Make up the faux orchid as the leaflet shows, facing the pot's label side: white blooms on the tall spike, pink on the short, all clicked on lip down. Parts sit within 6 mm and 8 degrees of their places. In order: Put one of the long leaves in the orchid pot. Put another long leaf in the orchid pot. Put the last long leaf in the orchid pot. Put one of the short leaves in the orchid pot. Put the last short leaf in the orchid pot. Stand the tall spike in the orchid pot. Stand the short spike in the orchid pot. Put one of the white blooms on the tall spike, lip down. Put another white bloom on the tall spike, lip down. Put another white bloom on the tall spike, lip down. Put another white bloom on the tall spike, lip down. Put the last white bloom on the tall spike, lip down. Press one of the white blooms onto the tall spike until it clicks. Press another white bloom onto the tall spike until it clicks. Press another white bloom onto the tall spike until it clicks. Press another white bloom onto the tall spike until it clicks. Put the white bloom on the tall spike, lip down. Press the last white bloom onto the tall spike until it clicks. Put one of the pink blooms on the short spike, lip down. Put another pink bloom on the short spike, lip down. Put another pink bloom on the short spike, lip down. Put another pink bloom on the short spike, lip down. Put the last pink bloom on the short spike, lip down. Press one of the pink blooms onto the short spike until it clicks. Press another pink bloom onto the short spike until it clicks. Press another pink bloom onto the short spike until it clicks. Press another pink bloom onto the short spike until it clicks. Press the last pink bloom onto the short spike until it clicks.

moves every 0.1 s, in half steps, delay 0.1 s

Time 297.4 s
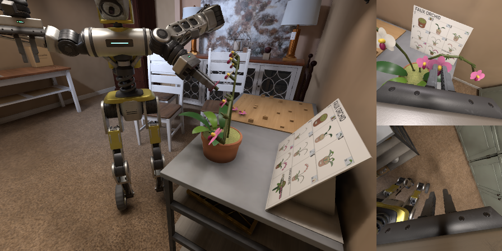C528 R368526407504599486429493430019e302493439 L524543389577559477471502404010e526492455

L528510492
L520510494
L513510497
L511510498
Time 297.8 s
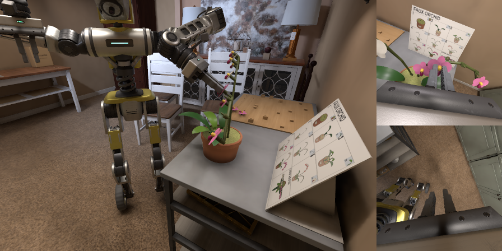C528 R368526407504599486429493430019e302493439 L529545387577559477471502404010e528493456

L507506497
hold
L500500500
hold
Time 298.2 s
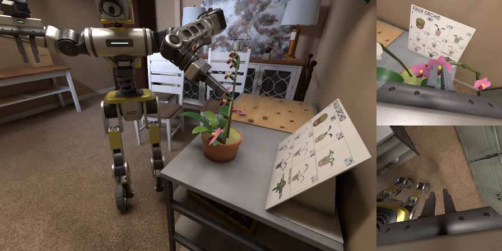C528 R368526407504599486429493430019e302493439 L530546387577559477471502404010e528494456

hold
hold
L500500500500500500516
hold
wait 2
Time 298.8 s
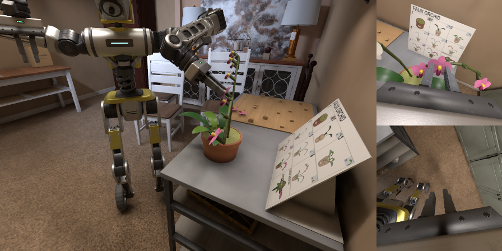C528 R368526407504599486429493430019e302493439 L530546387577559477471502404026e528494456

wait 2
L482486506
L464472516502500502500
L452460539502500509500
L455462566504502517500
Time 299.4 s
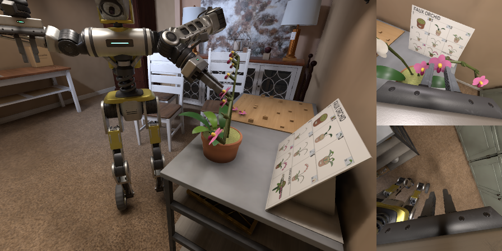C528 R368526407504599486429493430019e302493439 L525542389576560477470502405026e528491457

L474470588507504524500e538480568
L495484605506504526500e550494589
L508494610506504528500e554512604
L514502612506504528500e552526614
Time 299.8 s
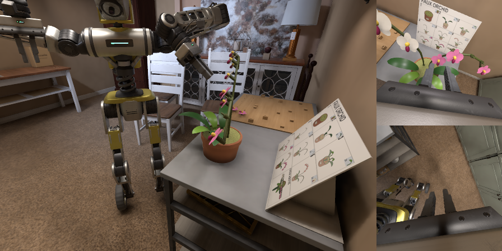C528 R368526407504599486429493430019e302493439 L521537409565573478467500405026e538490475

L518506611506504526500
L520510611506504526500
L523514610506504526500
L525518608507506524500
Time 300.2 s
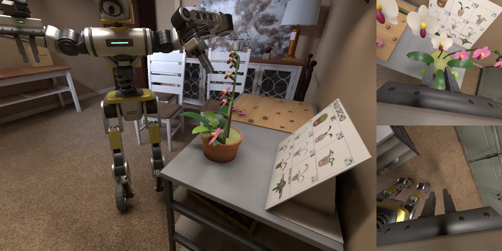C528 R368526407504599486429493430019e302493439 L525538432549585479464497407026e546501501

L529522609507506522500
L531524607507504522500
L532528605507504522500
L532530604508506520500
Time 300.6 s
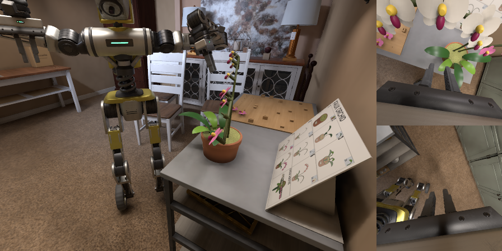C528 R368526407504599486429493430019e302493439 L531542455533592481461495408026e542521528

L534534602508506518500e433562608
L537536601506506518500e420532609
L541538599507504516500e415508606
L542540597507504514500e413486595
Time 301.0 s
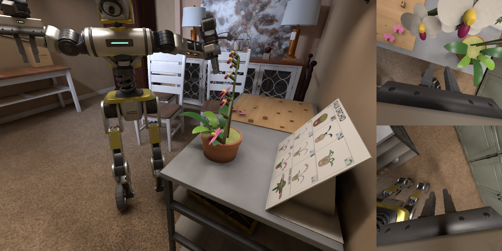C528 R368526407504599486429493430019e302493439 L539550476519597484458494410026e526530551

L544544594508504512500e418466580
L547548591506504512500e429466560
L548552587506504510500
L549554583506504508500
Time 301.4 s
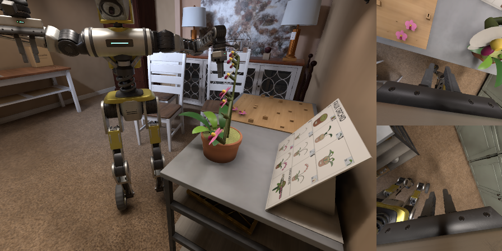C528 R368526407504599486429493430019e302493439 L549559496509599488456493411026e511524565

L550560579507504506500
L552564577507504506500e482510508
L554568571507502506500e493510503
L555572564505502503500e503512497
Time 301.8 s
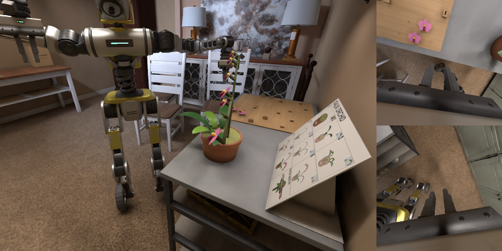C528 R368526407504599486429493430019e302493439 L560572513504600493453495412026e507525567

L557576558506502501500e512514490
L556578552506502501500e520516486
L553584545506502499500e527516481
L551588538506502499500e532518476
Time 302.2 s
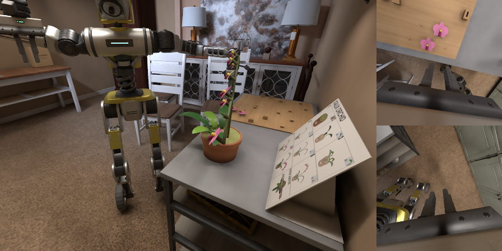C528 R368526407504599486429493430019e302493439 L572589525501600497452498412026e510528564

L543584526504502501500e530524474
L533574516502502500500e528524474
L521556507502502500500e521520478
L510536500502500500500
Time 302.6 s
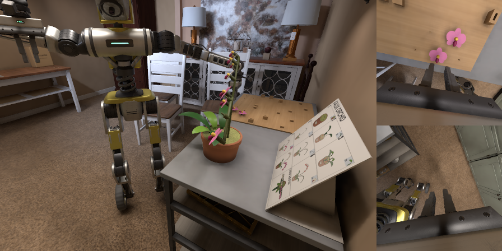C528 R368526407504599486429493430019e302493439 L580606531500600499451499413026e516533559

L504518499
hold
hold
hold
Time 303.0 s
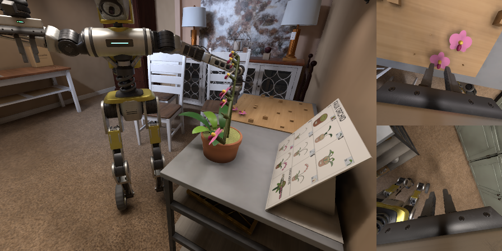C528 R368526407504599486429493430019e302493439 L581610530500600500451500413026e517534558

hold
L498522500
L498542500
L500544498
L502534498
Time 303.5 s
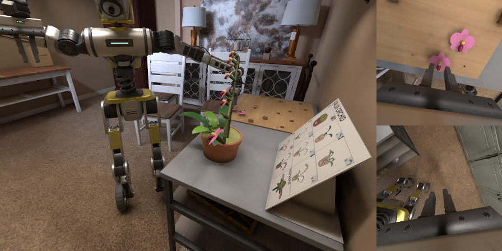C528 R368526407504599486429493430019e302493439 L580615531500600500451500413026e518536556

L500518498
hold
hold
L500502502500500500474
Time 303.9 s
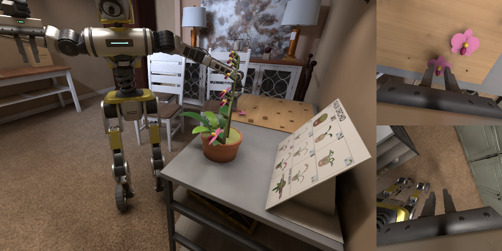C528 R368526407504599486429493430019e302493439 L581618530500600500451500413026e518537555

hold
hold
hold
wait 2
L500478500e492498506
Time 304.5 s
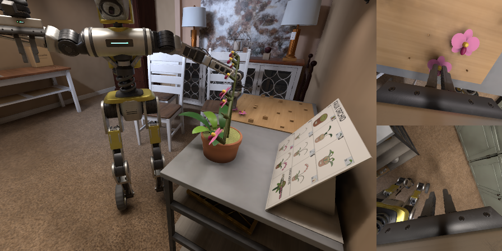C528 R368526407504599486429493430019e302493439 L581618530500600500451500413010e518537556

L497452497
L482426490498498498500
L466412478497496495500e465470535
L454408467495494495500e459472536
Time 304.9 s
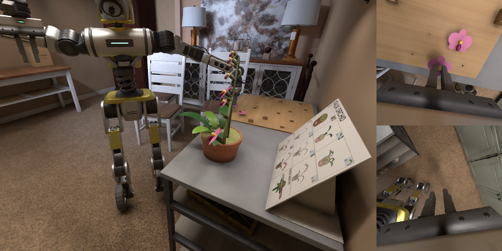C528 R368526407504599486429493430019e302493439 L578607529502600499452500412010e513532561

L448412458495492497500e463480529
L446418449495492497500
L445422443493492494500
L445426436493490494500e481490512
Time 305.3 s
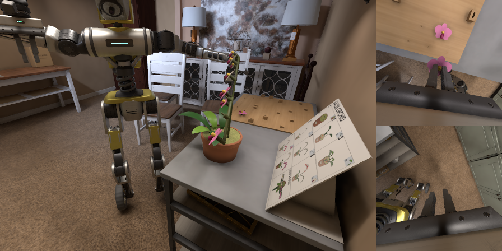C528 R368526407504599486429493430019e302493439 L567588520506600496457499410010e506528567

L444428432493490494500e488496508
L447432427494490492500e500498502
L449434425494490490500e514498493
L452436422494492490500e527494488
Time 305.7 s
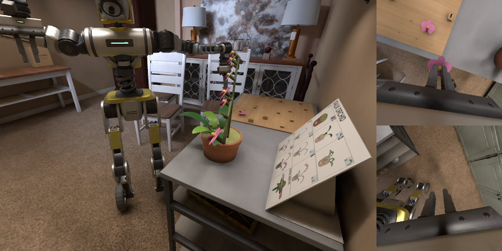C528 R368526407504599486429493430019e302493439 L555573505513599492463497407010e506527567

L453440418494492490500e541492481
L454444414494492488500e556494468
L456448412494492488500e570490454
L459450411495492487500e581482440
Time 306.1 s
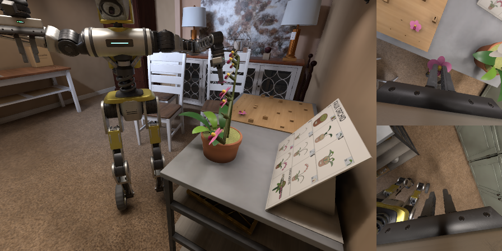C528 R368526407504599486429493430019e302493439 L544559485523597488469496405010e517525560

L459452409495494487500e589476422
L460454405495494485500
L462458403495494485500
L465460402495494485500
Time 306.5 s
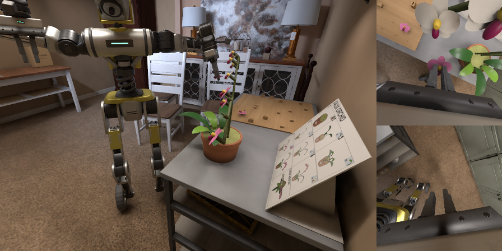C528 R368526407504599486429493430019e302493439 L536550468533593487473496404010e537518539

L465464402495496485500
L465468400496496483500
L466470398496498481500e525462344
L466472396496498481500e509462350
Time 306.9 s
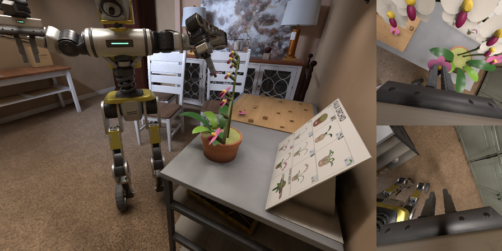C528 R368526407504599486429493430019e302493439 L529543447545588485476496403010e547510507

L466474396496500481500e490454360
L466478396498500481500e477452372
L466480394498502481500e465446383
L469484393496504481500e452442395
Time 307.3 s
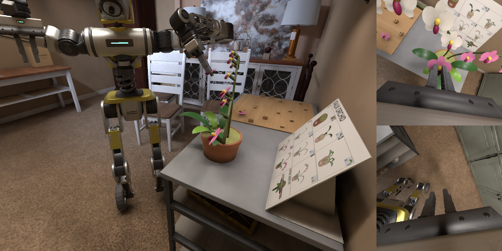C528 R368526407504599486429493430019e302493439 L521537425557581485476499403010e542500479

L469486393496504481500e441434405
L471490393496504481500e431434413
L471494391496504481500e420436418
L475500392496506481500e417456422
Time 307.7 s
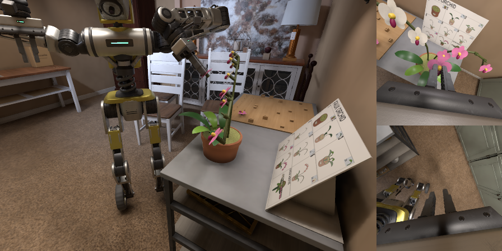C528 R368526407504599486429493430019e302493439 L515535402568571482474500403010e527486459

L481504393498506481500e422486425
L491512404498506483500e438510437
L502518418497506485500
L515518444496504489500
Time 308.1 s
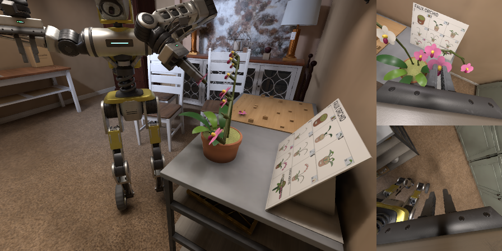C528 R368526407504599486429493430019e302493439 L511536379577560478471502404010e513486445

L521514470
L517508487498502498500
hold
hold
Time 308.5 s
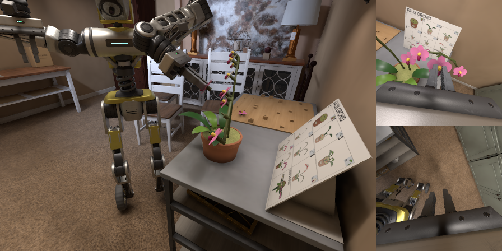C528 R368526407504599486429493430019e302493439 L514538375579557477470502404010e512488444

hold
L517504496502500500500
L535508489
L544512487502500502500
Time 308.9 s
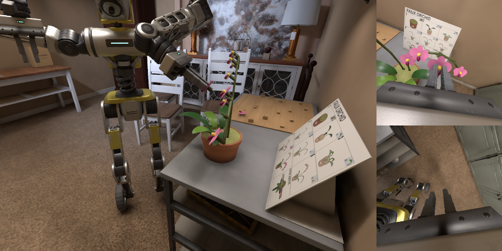C528 R368526407504599486429493430019e302493439 L516539374579557477470503404010e513489444

L540512488
L528512492
L517512496
L513510497
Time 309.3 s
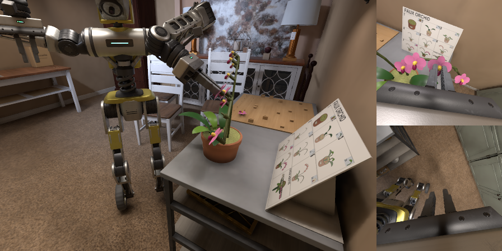C528 R368526407504599486429493430019e302493439 L524541372578558477470503405010e515491445

L513508497
L509508498
hold
hold
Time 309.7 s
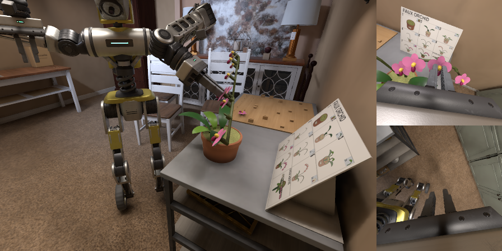C528 R368526407504599486429493430019e302493439 L525542371578557477470502405010e515491445

hold
L490498506
L477490509
L460484512500500500500
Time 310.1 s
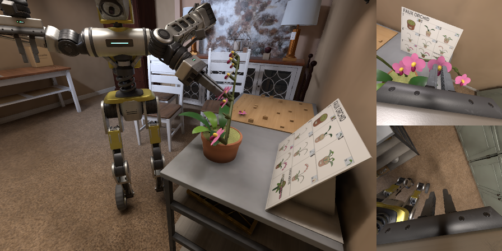C528 R368526407504599486429493430019e302493439 L523541372578558477470502405010e515491445

L452482514
L457488511
L472492508
L487496505
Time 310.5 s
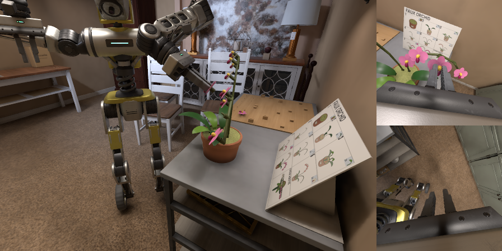C528 R368526407504599486429493430019e302493439 L515538374578558477470502405010e512489444

hold
hold
hold
L518504494
L535508489
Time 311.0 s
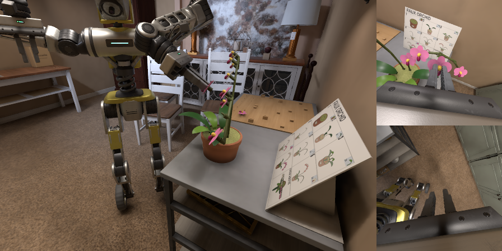C528 R368526407504599486429493430019e302493439 L515538374578558477470502405010e513489444

L542510487500500502500
L539512490
L528512492
L520510494
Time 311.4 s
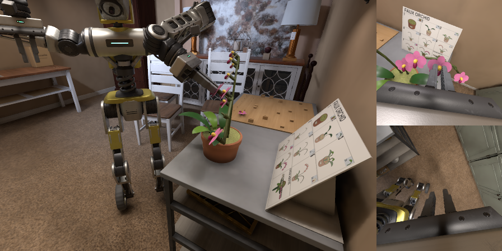C528 R368526407504599486429493430019e302493439 L523541372578558477470502405010e515491445

L513510497
L511510498
L507506497
hold
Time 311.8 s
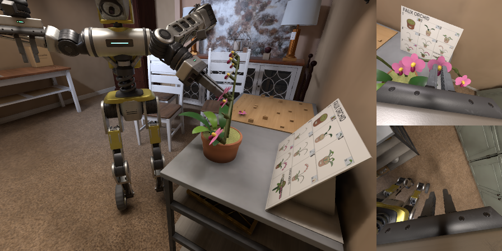C528 R368526407504599486429493430019e302493439 L526543371578558477470502405010e516492445

L500500500
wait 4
L500498500
Le496492499
hold
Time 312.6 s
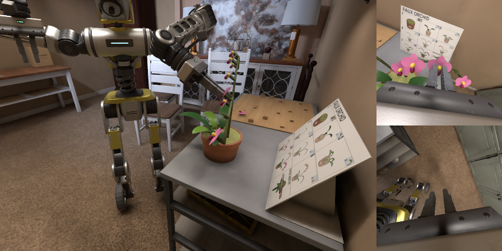C528 R368526407504599486429493430019e302493439 L526543371578558477470502405010e516491445

hold
hold
L500500500500500500516
hold
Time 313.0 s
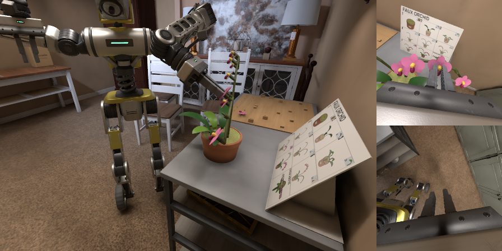C528 R368526407504599486429493430019e302493439 L526543371578558477470502405022e515491445

hold
hold
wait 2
L482486506
L464468513
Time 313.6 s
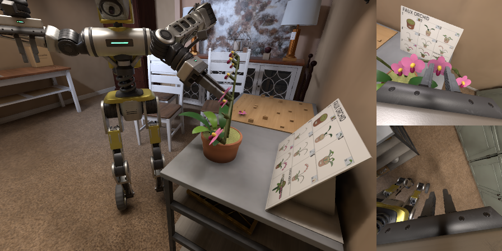C528 R368526407504599486429493430019e302493439 L525542372578558477470502405026e515490445

L465444521503502507500
L486432528505502515500
L529434533503502523500
L568450534504504528500
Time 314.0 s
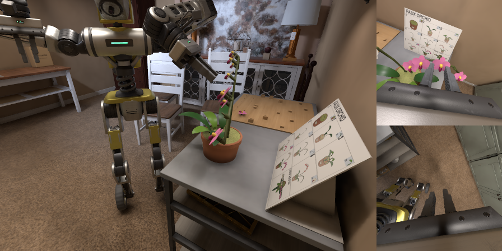C528 R368526407504599486429493430019e302493439 L522529377572566477469501405026e519484452

L590470537504506528500
L596486540505504526500
L595498544505504524500
L594508546505504524500
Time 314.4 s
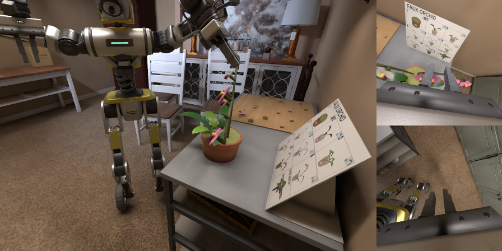C528 R368526407504599486429493430019e302493439 L545525387555581477465498406026e532486467

L593516552505504522500e539522564
L588524557506506520500e535524563
L582528564506506518500e532526560
L579534567506504518500
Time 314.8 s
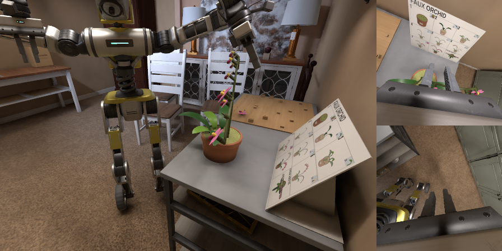C528 R368526407504599486429493430019e302493439 L561529397543588479462496408026e540491480

L574540572506504518500
L567544575507504516500
L563546578505504513500
L556548580506504512500
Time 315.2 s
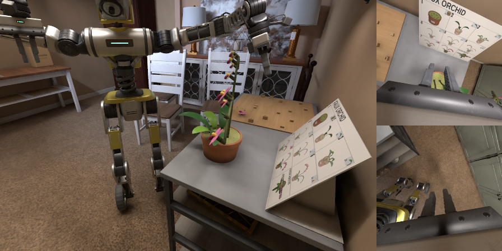C528 R368526407504599486429493430019e302493439 L578540415530594482459496409026e545499493

L549552583506504512500
L544554586506504512500
L540554589506502510500
L535556590506502508500
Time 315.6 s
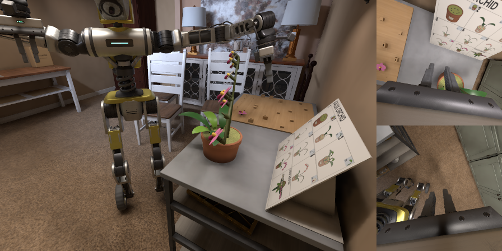C528 R368526407504599486429493430019e302493439 L587551433522596485457496410026e546507506

L531556589506504508500
L527558590506502510500
L520558593506502508500
L516558594506502508500
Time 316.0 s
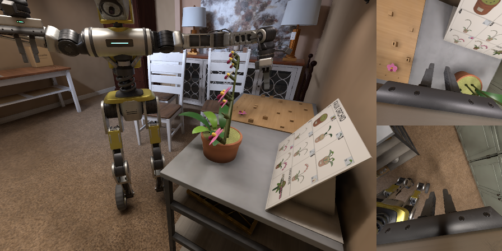C528 R368526407504599486429493430019e302493439 L592564453516598489455498411026e545514518

L514558593505502507500
L512560595505502505500e480538553
L506560594505502505500e478540551
L502560593505502505500e475536550
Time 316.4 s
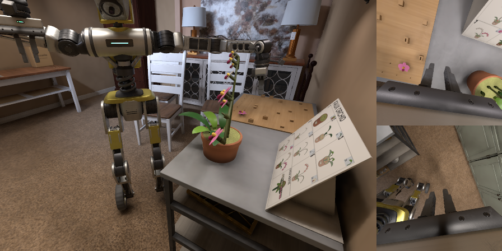C528 R368526407504599486429493430019e302493439 L594575470512599492454498411026e541522530

L499562594505502505500
L495562593505502505500
L492562592505502505500
L490562592505502505500e470522541
